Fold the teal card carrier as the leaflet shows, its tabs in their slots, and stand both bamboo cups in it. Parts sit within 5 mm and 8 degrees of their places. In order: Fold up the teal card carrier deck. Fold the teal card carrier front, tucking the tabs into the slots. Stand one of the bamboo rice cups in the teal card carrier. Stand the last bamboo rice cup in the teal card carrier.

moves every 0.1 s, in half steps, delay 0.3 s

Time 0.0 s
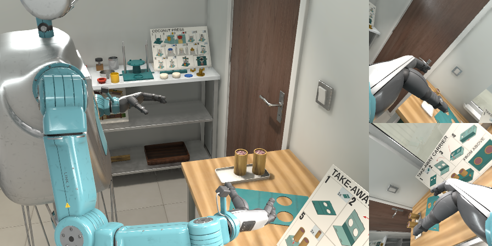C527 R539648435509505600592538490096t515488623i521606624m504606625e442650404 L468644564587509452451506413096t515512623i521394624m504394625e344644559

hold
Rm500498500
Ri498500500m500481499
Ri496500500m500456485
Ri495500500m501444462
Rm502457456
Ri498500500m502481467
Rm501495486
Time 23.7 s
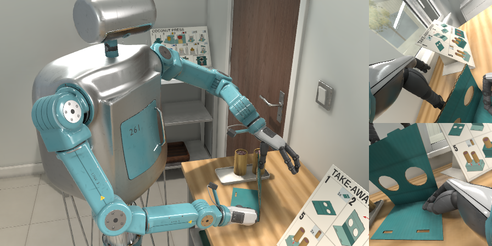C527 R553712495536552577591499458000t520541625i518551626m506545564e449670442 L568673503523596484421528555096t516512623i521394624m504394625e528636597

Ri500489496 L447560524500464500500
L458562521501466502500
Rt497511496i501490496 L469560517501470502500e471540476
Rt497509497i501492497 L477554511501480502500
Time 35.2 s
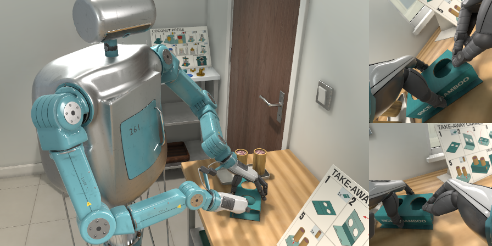C527 R544700491533564570591500457000t519539625i517549625m506544571e440672437 L553708511511599498402511519086t516500625i521397625m504402626e515655589

Rt496506498m500500501 L500502500t500488501i499515503m500502500
Rt496506499i500498500m500500502 Lt500492501i499513503m500501500
R500510500t496505499i500499500m500500503 L500504500500500502500t500490501i499514504m500503500
R500512500t497507498i501497499 L498504500500500500500
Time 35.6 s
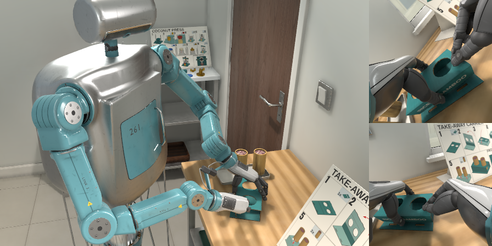C527 R544700491533564570590500457000t519540625i517550625m506544569e440672437 L553708511511599498402511519085t516498625i521395624m504402626e515655589

R500516500t498513495i502490496m500500498 L498504500500500498500
Lt500489501i500515504
R500516500t497514495i501489496m500500497 Lt500484501i500520504m500504500
R498516500m500500497 Lt500481501i500522504m500505500
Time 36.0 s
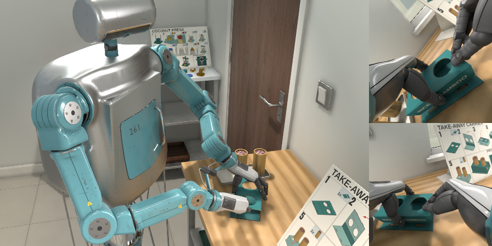C527 R544700491533563570590499457000t519540625i517550625m506544571e440672437 L553708511512599498403512519086t516499625i521395624m504402626e515655589

Rm500500497
Rt497508498i501496499m500500497 Lt500483501i500516503
Rt497506498i501498499m500500501 Lt500486501i500513503m500504500
Rm500500503 Lt500490501i500509502m500502500
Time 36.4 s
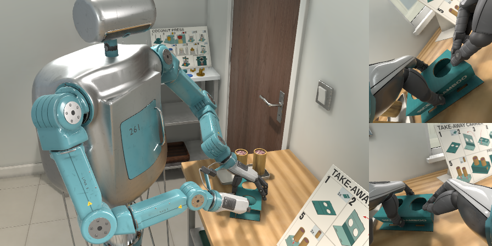C527 R544700491534563570591499457000t519540625i517550625m506544567e440672437 L553708511512599498403512518084t516499625i521398625m504402626e515655589

Rt496504499i500499500m500500505 Lt500497500i500504501m500501500
R500514500t495503499i499501500m500500505 Lt500501500i500501500m500499500
R500510500m500500504 Lt500501500i500500501
R498508501t496505499i500499500 L500502500500502502500
R498506500t496503499i500501500m500500502
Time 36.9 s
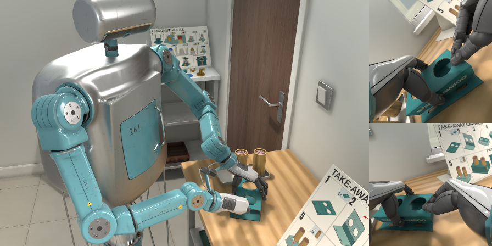C527 R545700490533563570590499457000t520540625i517550625m506544570e440672437 L553708511512599498402512518086t516500625i521397625m504401626e515655589

R498506500t496505498i500498499 L500500500500500502500
Rt497513495i501489496m500500497 Li500504501
Rt498514495
R498508500i502488496 L502502500500500498500t500497501i500504502
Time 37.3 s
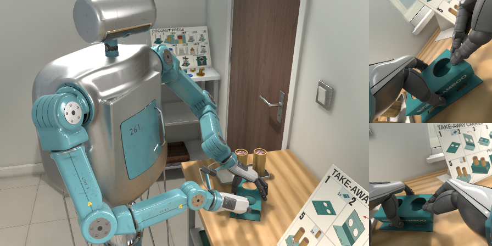C527 R544700490533564570590500457000t519540625i517552626m506544573e440672437 L553708511511599498402511519089t516502625i521394624m504400626e515655589

R498510500m500500497 Li500504502
R500512500t498511496i502489496m500500497 L500504500499500498500t500495501
R500516500t498510497i502491497m500500497 L500504500499500496500t500494501i500506502
Rt498507498i501494498m500500497 Lt500498501i500503501m500499500
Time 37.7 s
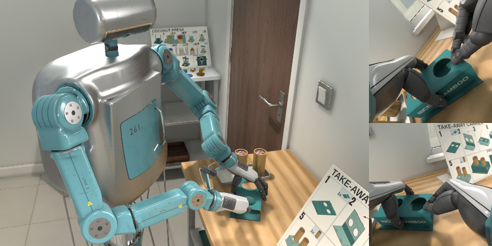C527 R544700491533564570590499457000t518542625i517551626m506544570e440672437 L553708511512599498402512519091t516504624i521395624m504400626e515655589

Rt497503499i500499500m500500501 Lt500494501i500504502m500501500
Rt497504499i500498500m500500503 Lt500488502i500507503m500503500
Rm500500505 L500504500t501482502i500511503m500505500
Rt497512496i501491497m500500502 Lt497504500i501494498m500491500
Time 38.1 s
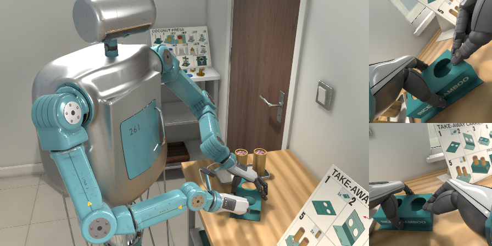C527 R545701490533563570590499457000t519541625i517550625m506544566e440672437 L553708511514599497403514518094t515506624i521394624m504400626e514655590

Rt498514495i502489496m500500498 Lt496518494i502492496m500480496
Lt495520492
Rt497511496i501491497m500500497 Lt496523487i503492496m500483495
Rm500500497 Lt498509495i502492496m500492498
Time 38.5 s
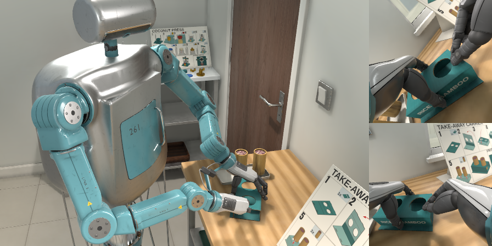C527 R545701490534563570590499457000t518541625i517551625m506544570e440672437 L553708511514599497403514518096t514508624i521392623m504398626e514655590

Lt501497502i501492496m500496500
Rt497509497i501492497m500501498 Lt502491505i500492495m500500501
Rt498509497 Lt501492504i499496498
Rt498506498i501495499m500500501
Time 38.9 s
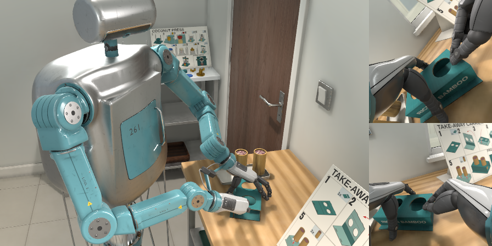C527 R545701491533563570590499457000t518541625i517551625m506544566e440672437 L553709511514599497403514519096t510528615i524386621m504377621e514655590

Rt497502499i500500501m500499505 Lt500498501i499499499
Rm500499506
Rt497512496i501491497m500500503
Rm500501498
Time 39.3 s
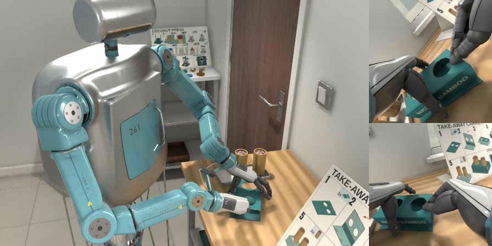C527 R545701490533563570590499457000t519540625i517550625m506544566e440672437 L553709511514599497403514519096t511519620i523381618m504378622e514655589

Rt497511497i501492497m500500497 L500498500
Rt497509497i501494498m500500497 L500490500
Rt497504499i500498500m500499500 L500480500
Rt497502499i500501500m500500503 L500468500
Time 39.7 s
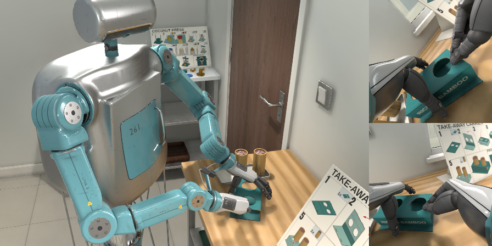C527 R545701491534563570590499457000t518541625i517550625m506544568e440672437 L553708511514599497403514519096t511519620i523381618m504378622e514655590

Rt497508497i501494498m500500504 L498458501
Rt498514495i502489496m500501500 L498454501
Rm500500497 L498458500
L500468500
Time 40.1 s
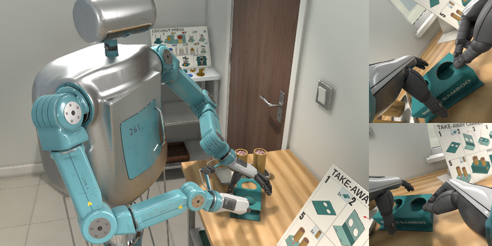C527 R545701490534563570590499457000t518540625i517551625m506544570e440672437 L552702511514599497403514519096t511519620i523381618m504378622e515654590

Rm500500497 L500478500
Rt498512496m500500497
hold
Rm500501498 L502500500
